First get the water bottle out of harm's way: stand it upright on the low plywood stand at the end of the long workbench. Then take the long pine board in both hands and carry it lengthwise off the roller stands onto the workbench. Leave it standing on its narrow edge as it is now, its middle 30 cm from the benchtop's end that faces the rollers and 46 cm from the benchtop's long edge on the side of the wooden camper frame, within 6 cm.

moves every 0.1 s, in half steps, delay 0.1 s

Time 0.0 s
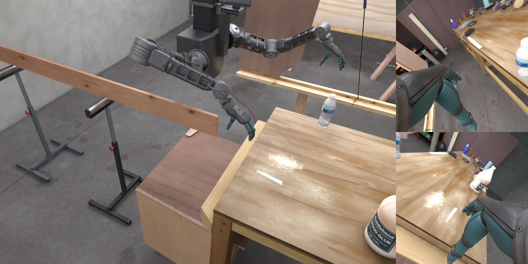C539 R549715515501600500588499453096t515488623i521606624m504606625r487607622e444634541 L699708666500600500412500547096t515512623i521394624m504394625r487393622e620709725

hold
L500502494498500501500
L499504485494500502500
L497508472489500506500
L496512455482500510500
L496518436475500514500
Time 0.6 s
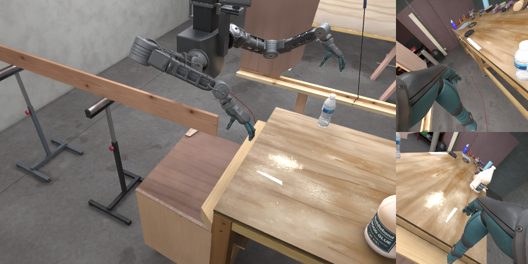C539 R549715515501600500588499453096t515488623i521606624m504606625r487607622e444634541 L699709663499600496412501547096t515512623i521394624m504394625r487393622e620710723

L494522422471502516500
L492526416468500517500
L492528416466500517500
L493528420466500517500
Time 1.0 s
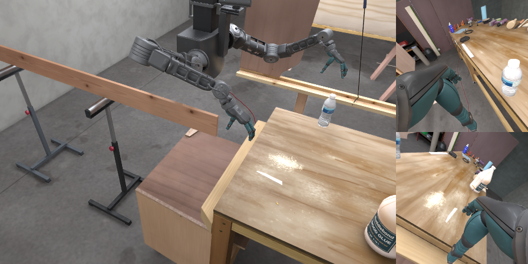C539 R549715515501600500588499453096t515488623i521606624m504606625r487607622e444634541 L698713648488597477412500547096t515512623i521394624m504394625r487393622e620714715

L492528425466502517500
L492526431466502517500
L491528434466500519500
L492526437470500518500
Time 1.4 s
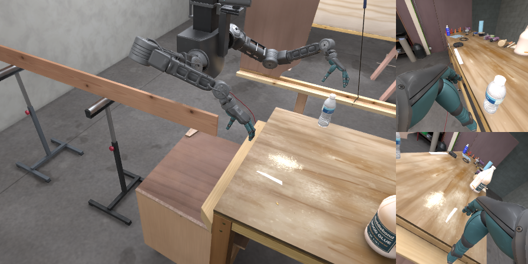C539 R549715515501600500588499453096t515488623i521606624m504606625r487607622e444634541 L696718631476586455412500548096t515512623i521394624m504394625r487393622e618719706

L493524446473500515500
L494518462480500511500
L496512476485500507500
L498504486
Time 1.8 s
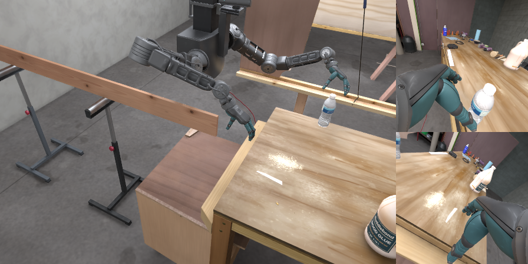C539 R549715515501600500588499453096t515488623i521606624m504606625r487607622e444634541 L694722620467573440412500548096t515512623i521394624m504394625r487393622e615723700

L500502494496500501500
hold
hold
hold
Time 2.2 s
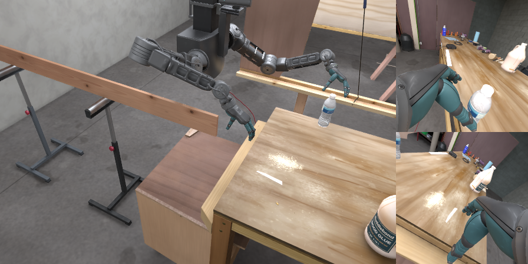C539 R549715515501600500588499453096t515488623i521606624m504606625r487607622e444634541 L694723618466570438412500548096t515512623i521394624m504394625r487393622e615724699

L495508491t500496501i500505501m500505500r500505500
L489520480
L479538463i500507501m500505500r500505500
L471552450t500493500i500506500m500505500r500505500
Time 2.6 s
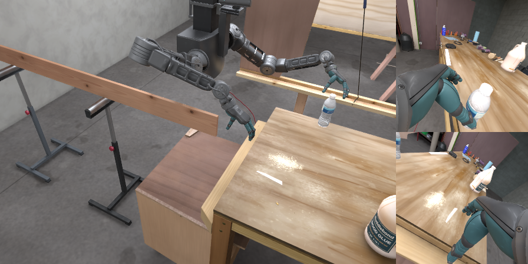C539 R549715515501600500588499453096t515488623i521606624m504606625r487607622e444634541 L692726615466571438412500548094t515508624i521399625m504398625r488398622e614725698

L467560443m500505500r500505500
L469558443t500495500i500504500m500505500r500505500
L478544457t500494500i500505500m500505500r500505500
L484530471t500494500i500505500m500505500r500505500
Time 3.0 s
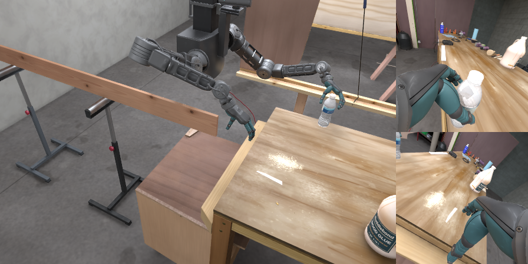C539 R549715515501600500588499453096t515488623i521606624m504606625r487607622e444634541 L686737604466571438412500548082t515502624i521406625m504404625r488404622e610730694

L492514488t500494500i500504500m500505500r500505500
Lt500494500i500505500m500505500r500505500
Lt500494500i500505500m500505500r500505500
L502500499t500495500i500505500m500505500r500505500
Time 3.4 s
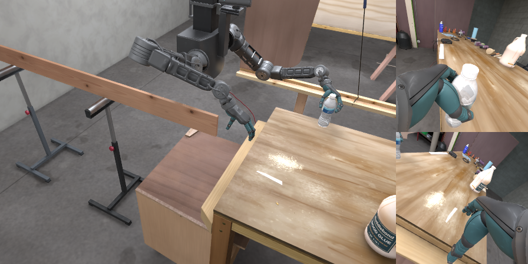C539 R549715515501600500588499453096t515488623i521606624m504606625r487607622e444634541 L685740602466571438412500548067t515494624i521412625m504411625r488410622e608732692

Lt500495500i500505500m500505500r500505500
Lt500495500i500505500m500505500r500505500
Lt499500500i500505500m500505500r500505500
Lt500498500i500501500m500501500r500505500
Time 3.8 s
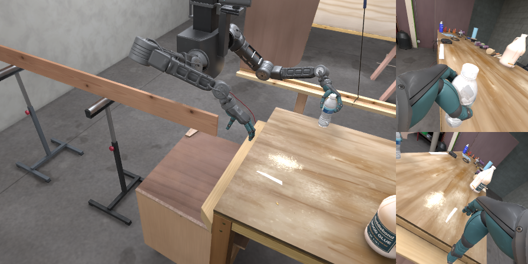C539 R549715515501600500588499453096t515488623i521606624m504606625r487607622e444634541 L685740601466571438412500548059t515490624i521417625m504416625r488417622e608732692

Lt500491500i500503500r500504500
Lt501485499i500505500m500501500
Lt501484499i500507500m500503500r500502500
Lt501485498i500509499m500506499
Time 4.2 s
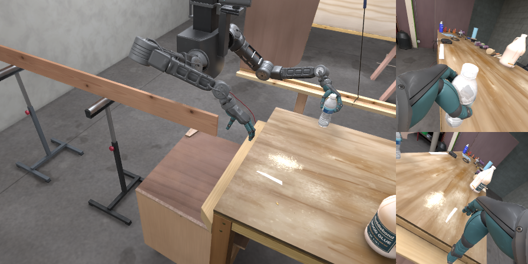C539 R549715515501600500588499453096t515488623i521606624m504606625r487607622e444634541 L685740601466571438412500548056t516488624i521418626m504416625r488420622e608732692

Li500510499r500503500
Lt500486498m500506499
Lr500503500
L500494500
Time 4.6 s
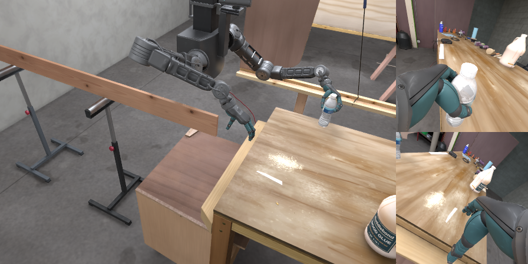C539 R549715515501600500588499453096t515488623i521606624m504606625r487607622e444634541 L685740602466571438412500548052t516486624i521420625m504418625r488421622e608732692

L500484500
L500466500i499507499r500503499
L500446500
L500444500
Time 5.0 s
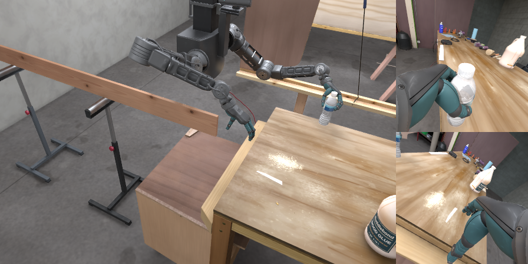C539 R549715515501600500588499453096t515488623i521606624m504606625r487607622e444634541 L685735601466571438412500548051t516486624i521421625m504418625r487422622e609731692

L500456500
L500474500
L500488500
hold
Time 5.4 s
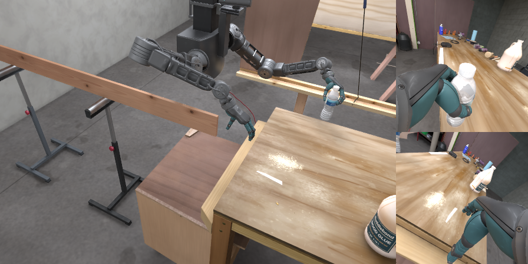C539 R549715515501600500588499453096t515488623i521606624m504606625r487607622e444634541 L685727601466571438412500548051t516486624i521421625m504419625r487422621e611728692

hold
Lt499487499
B496500498
B488500494
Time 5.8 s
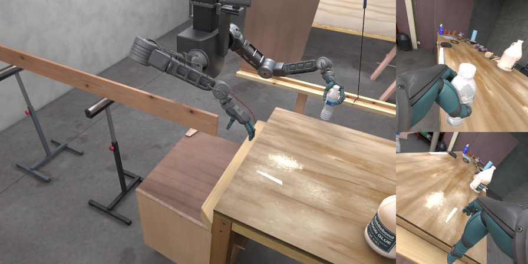C539 R549715515501600500588499453096t515488623i521606624m504606625r487607622e444634541 L685727601466571438412500548051t515486624i521421625m504419625r487422621e611728692

B478500490
B469500485
B460499481
B452499477
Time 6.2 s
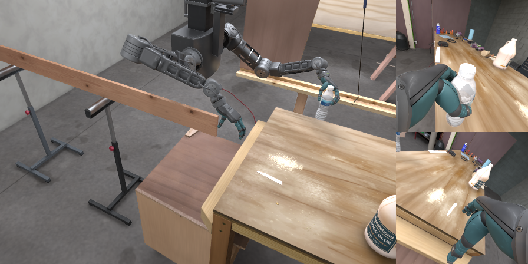C539 R536715518501600500587499450096t515488623i521606624m504606625r487607622e434634546 L675727600464571439414500551051t515486624i521421625m504419625r487422621e605728693

B445498475
B439497472
B435495469
B431493467
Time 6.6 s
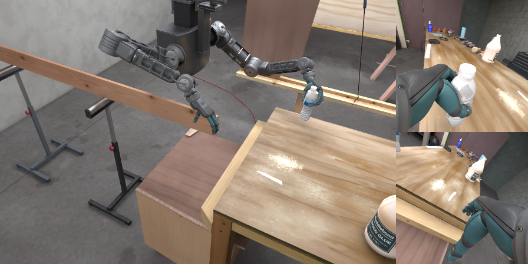C539 R506715527501600500583499444096t515488623i521606624m504606625r487607622e408634561 L650727598460571442418500557051t515486624i521421625m504419625r487422621e589728696

B428491466
B426490465
B426488464
B427486465
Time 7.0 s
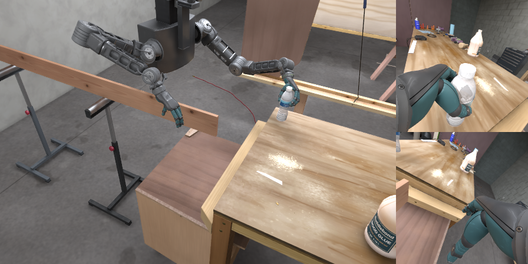C539 R466715539501600500577499436096t515488623i521606624m504606625r487607622e373634583 L616727596454571446424500565051t515486624i521421625m504419625r487422621e566728699

B430484466
B433483468
B438483470
B444484473
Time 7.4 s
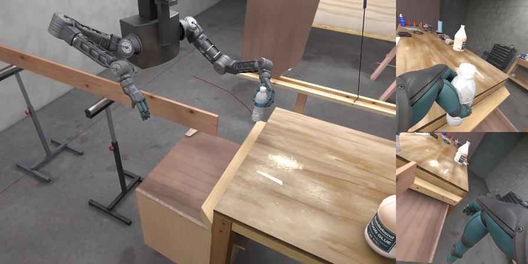C539 R427715553501600499570499429096t515488623i521606624m504606625r487607622e338634606 L582727595449571451430500572051t515486624i521421625m504419625r487422621e541728702

B451485475
B458486479
B466487482
B474490487
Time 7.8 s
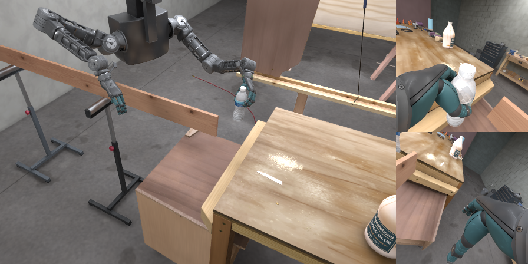C539 R399715563500600499566499425096t515488623i521606624m504606625r487607622e313634623 L557727595446571454435500576051t515486624i521421625m504419625r487422621e522728705

B483493491
Lt498487498r501503500 B491497496
hold
hold
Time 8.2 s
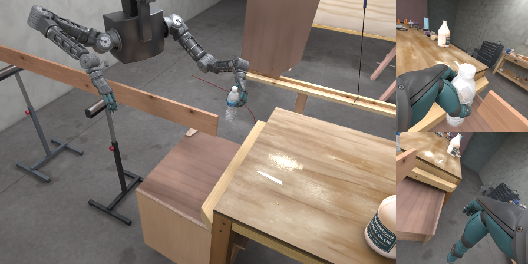C539 R390715566500600499564499423096t515488623i521606624m504606625r487607622e303634630 L548727595445571455437500578051t514486624i521421625m504419625r487421621e515728706

hold
hold
L498500501502500499500
L500500500t501487499
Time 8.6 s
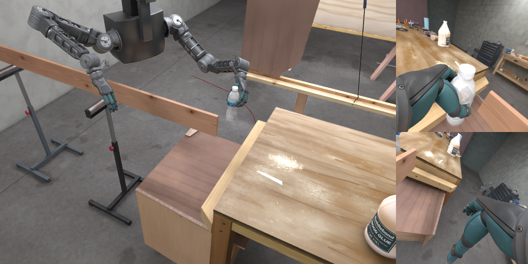C539 R390715566500600499564499423096t515488623i521606624m504606625r487607622e303634630 L549727595445571455437500578051t514486624i521421625m504419625r487421622e515728706

hold
hold
hold
R501500502500498500500 L495508504500504500500
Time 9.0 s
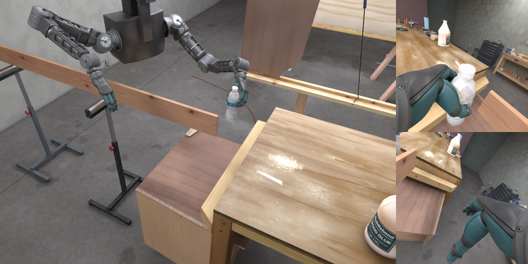C539 R390715566500600499564499423096t515488623i521606624m504606625r487607622e303634630 L549727595445571456437500578051t515486625i521421625m504419625r488422622e515728706

R501500502500496500500 L489520510498506501500
R504500505500492500500 L478542518498510501500
R504500507497488499500 L469562523500512500500
R506500511497484499500 L464584524500510500500
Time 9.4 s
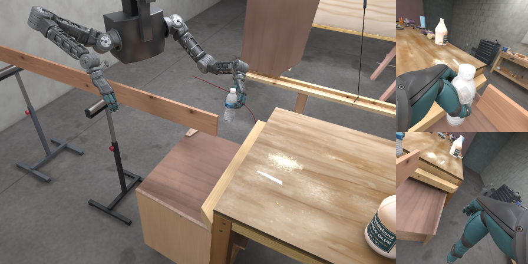C539 R391715567500600499567499426096t515488623i521606624m504606625r487607622e303634630 L546733597443571458441500581051t515486625i521421625m504419625r488422622e514730708

R507500515497482499500 L462600527500508500500
R510500518497478499500 L461608528
R513500519497474499500 L461608528501504502500
R513500519497472499500 L462608527
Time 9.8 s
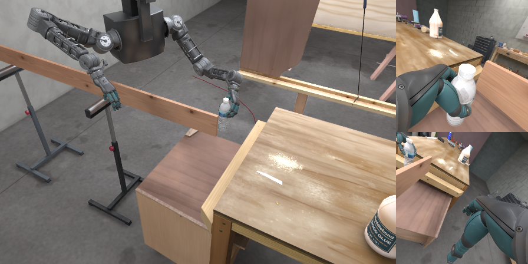C539 R393715570502600497577497436096t515488623i521606624m504606625r487607622e301636631 L538753603441571461445500583051t515486625i521421625m504419625r488422622e508739716

R510500518497472499500 L466610526500502500500
R509500516497474499500 L469610523500502500500
R509500514497474499500 L471614520500502500500
R511500515497474499500 L476614516
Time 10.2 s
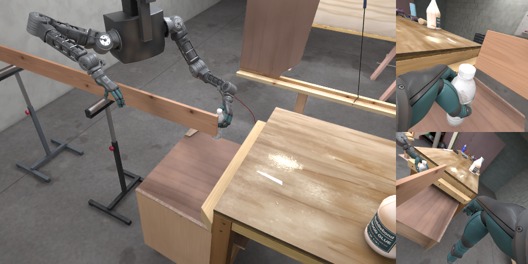C539 R395715574503600496587495452096t515488623i521606624m504606625r487607622e298641630 L531776608440571462446500584051t515486625i521421625m504419625r488422622e500746722

R509500516497474499500 L479614513
R509500516497476499500 L482614510e485506494
R509500514498478501500 L486614509t501487498e496500489
R508500512498482501500 L492604507
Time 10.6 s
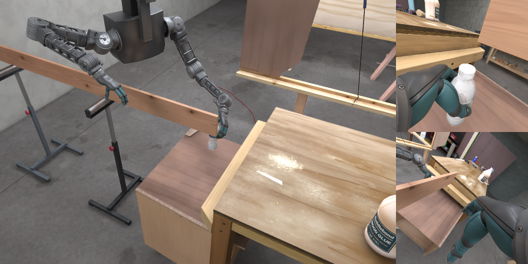C539 R397715577504600494594494468096t515488623i521606624m504606625r487607622e296647629 L527799610440571462447500585051t515486625i521421625m504419625r488422622e495749723

R505500509498486501500 L497588503
R504500505497490499500 L500562500
R503500503499494498500 L500540500
L503516501
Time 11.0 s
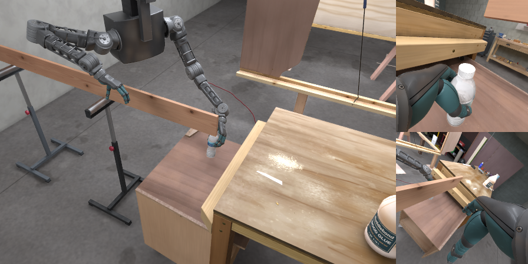C539 R398715578505600493597493477096t515488623i521606624m504606625r487607622e295650628 L526816611440570462447500585051t515486624i521421625m504419625r488422622e494748717

L500506500
R500500500
hold
hold
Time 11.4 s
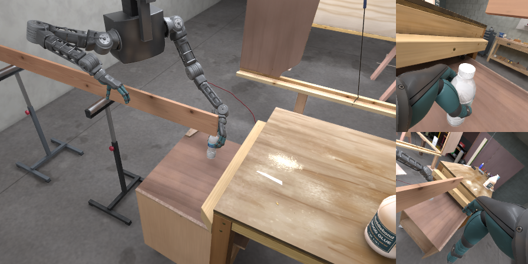C539 R398715578505600493597493477096t515488623i521606624m504606625r487607622e295650628 L526817611440571462447500585051t515486624i521421625m504419625r488422622e494748716

L500502500
L500506500
L500510500
L500512500
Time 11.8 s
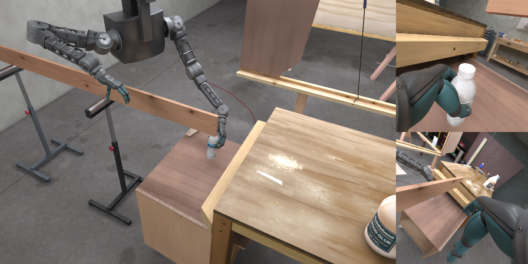C539 R398715578505600493597493477096t515488623i521606624m504606625r487607622e295650628 L526818611440571462447500585051t515486624i521421625m504419625r488422622e494747715

L502512499
L502512499
L502510499
L501512502
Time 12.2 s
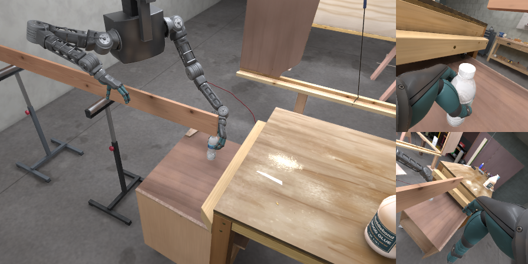C539 R398715578505600493597493477096t515488623i521606624m504606625r487607622e295650628 L526820611440571462447500585051t516486624i521421625m504419625r488422622e494746713

L499498503
Lt497487498m500503500
hold
hold
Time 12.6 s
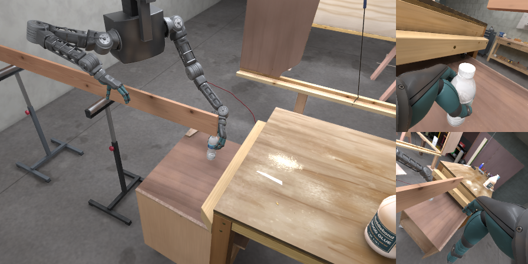C539 R398715578505600494597493477096t515488623i521606624m504606625r487607622e295650628 L526820611440571463447500585051t516486624i521421625m504418625r488422622e494747713

L502500499
R501500502
R501500504500498500500 Lt499494500i500503500m500502500r500502500
R504500505500494500500 L501502502t499500500i500501500m500501500r500501500
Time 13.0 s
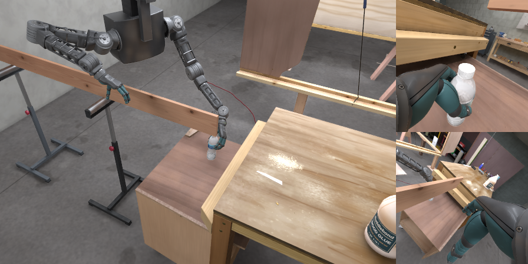C539 R398715579505600493597493477096t515488623i521606624m504606625r487607622e295650628 L526820611440571462447500585051t515486624i521421625m504418625r488422622e494746713

R505500509500490500500 Lt500502500i500498500m500498500r500498500
R508500512497486499500 Lt500503500i500496500m500495500r500495500
R509500516497480499500 Lt500510500i500489500m500489500r500487500
R513502521497472499500 L498500501t500522499i500478500m500479500r500477500
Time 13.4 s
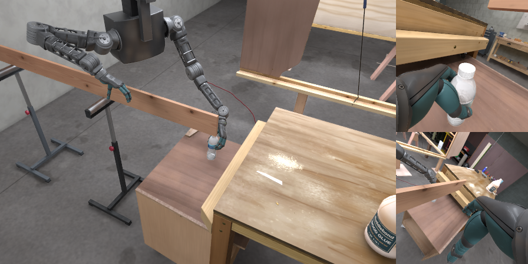C539 R399715580506600493599493485096t515488623i521606624m504606625r487607622e295651627 L526820611440571462447500585058t515489624i521418625m504415625r487418622e494746713

R517502526497468499500 L503494501t500519499i500480499r500482500
R518500528496466499500 L508486506t500512499r500489499
R516502530496466499500 L521474514r500495499
R518502530497466499500 L535458522
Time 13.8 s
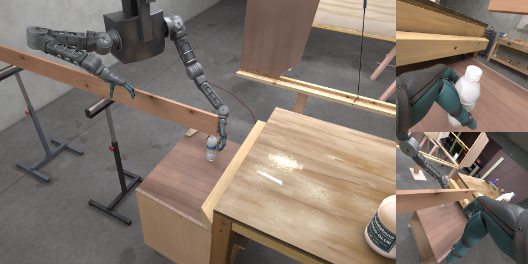C539 R402715586508599492599492508096t515488623i521606624m504606625r487607622e295656624 L527818612440571462447500585096t515510624i521399626m504396625r487397622e494747714

R518502530497466499500 L545438529
R521500531497466499500 L550420536i500496499
R519500532496466499500 L543414536501504496500
R521500531496466499500 L529416531503506489500
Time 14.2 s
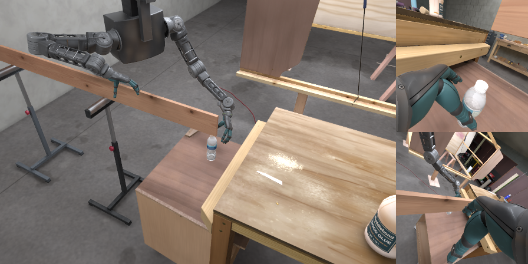C539 R406716592511599492595492532096t515488623i521606624m504606625r487607622e296661619 L536805618441571462447500585096t515510624i521398626m504395625r487395621e498748723

R521502531495466497500 L514424523504510480500
R521502533497466497500 L504434518508512472500
R519502534497466499500 L496438514508516466500
R521500533497466499500 L493438511510516465500
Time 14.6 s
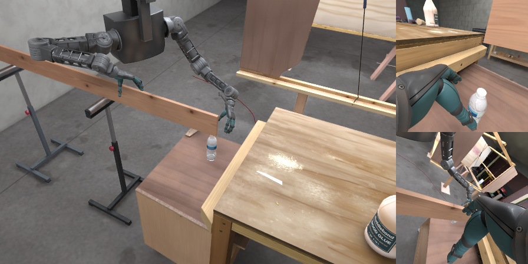C539 R411716599515599492584492554096t515488623i521606624m504606625r487607622e299666613 L539791623450581470453504588096t515510624i521396625m504395625r487395621e502747733

R522500535496466499500 L487436511510516465500
R523502539496466499500 L485432513510516465500
R527502544496466499500 L483430514507516464500
R531502549497466499500 L485428513507516464500
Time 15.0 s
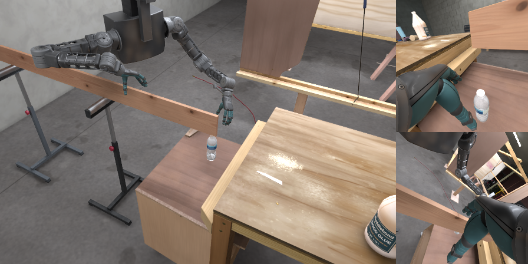C539 R415716606517598493569494572096t515488623i521606624m504606625r487607622e304673606 L538777626470593480465509593096t515510624i521396625m504395625r487395621e507744739

R534500552497466499500 L483430514510516465500
R534502554496466499500 L485428513510516465500
R536502558496466499500 L487420517510516465500
R536502560497466499500 L488406521509516463500
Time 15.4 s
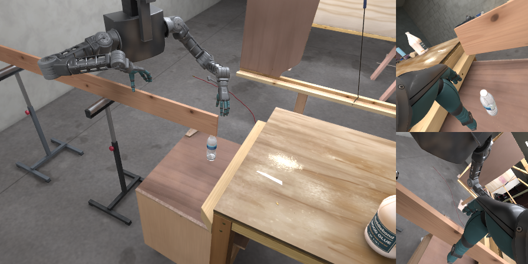C539 R422717617519598494549495587096t515488623i521606624m504606625r487607622e314683596 L535763629493599488478510597096t515510624i521396625m504395625r487395621e512740743

R539500561497466499500 L488398523509516463500
R539502561496466499500 L489394525510514465500
R541502562496466499500 L492394526510514465500
R541502562497466499500e602532471 L492392526510516465500
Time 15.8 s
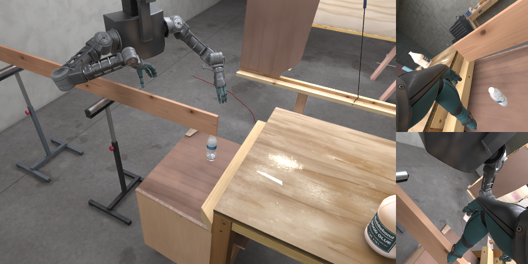C539 R430717629521598496527498596096t515488623i521606624m504606625r487607622e331694588 L534742634517598495490507599096t515510624i521396625m504395625r487395621e519734743

R538500559497470499500 L494398525510514467500
R531500551497474499500 L495410523510512472500
R523502537497482499500 L495432518507510477500
R514502525500488500500 L497454511504508486500
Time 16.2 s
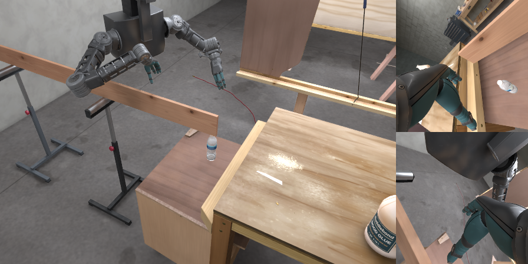C539 R437717641522598499507500600096t515488623i521606624m504606625r487607622e350699583 L533722639538592498501502600096t515510624i521396625m504395625r487395621e526725740

R506500513500494500500 L497476505502504493500
L499490503
hold
R500500500
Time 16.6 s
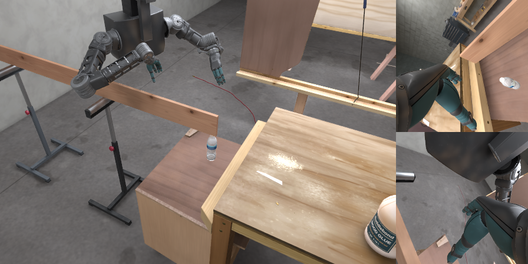C539 R439717643522598499503500600096t515488623i521606624m504606625r487607622e356701582 L533717640543590498503500600096t515510624i521396625m504395625r487395621e529722739

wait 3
B499499500
B495498498
L499500498 B490496496
B484493494
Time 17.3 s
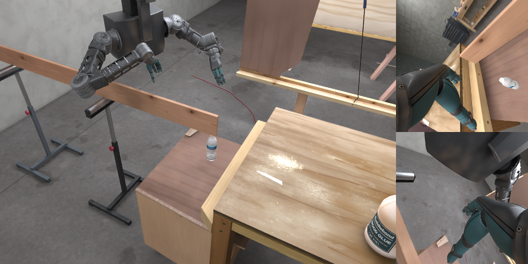C539 R438717643522598499504500600096t515488623i521606624m504606625r487607622e355701583 L533717640543590498503500600096t515510624i521396625m504395625r487395621e528722739

B478490492
B472488490
B466486488
B461484486
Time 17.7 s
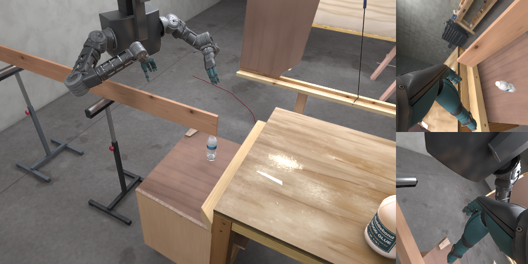C539 R429717647522598499506500600096t515488623i521606624m504606625r487607622e344701588 L523717642543590497506500600096t515510624i521396625m504395625r487395621e521722740

B457481484
B453478483
B449476481
B445473480
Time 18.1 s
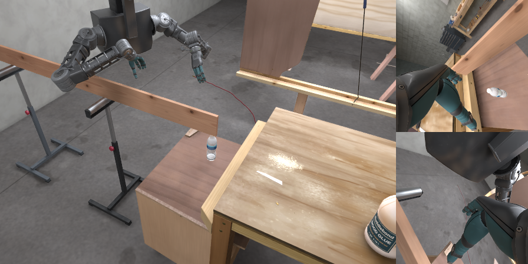C539 R410717654522598498510500599096t515488623i521606624m504606625r487607622e323701599 L504717645543590496510500600096t515510624i521396625m504395625r487395621e505722744

B442470478
B439468477
B437466476
B436464476
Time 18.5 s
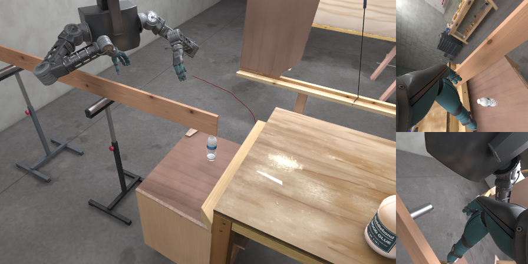C539 R382717665522598497516500599096t515488623i521606624m504606625r487607622e293701615 L476717650542590493516500599096t515510624i521396625m504395625r487395621e484722748

B435462475
B434460475
R500500500 B433457474
B434456474
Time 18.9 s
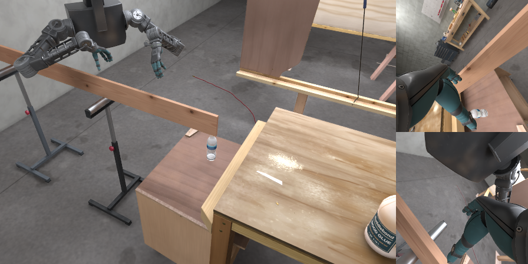C539 R351717678522598495523500597096t515488623i521606624m504606625r487607622e258701635 L443717657542590490523500597096t515510624i521396625m504395625r487395621e457722754

B435455474
B437455474
B438454475
B441454475
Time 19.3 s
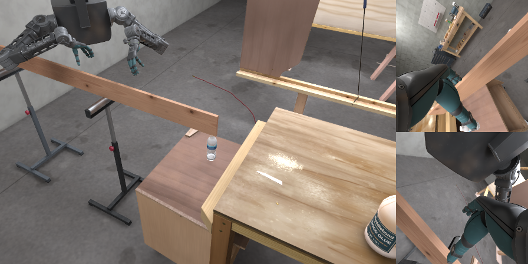C539 R317717692521598494530500595096t515488623i521606624m504606625r487607622e221701655 L407717664541590487530500595096t515510624i521396625m504395625r487395621e429722760

B443455476
B446456477
B450457478
B454458479
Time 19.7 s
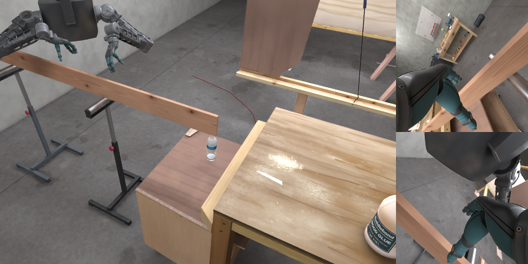C539 R286717705521598492537500593096t515488623i521606624m504606625r487607622e188701675 L374718671540590484536500593096t515510624i521396625m504395625r487395621e403722765

B457461481
B461463483
B465466484
B469469485
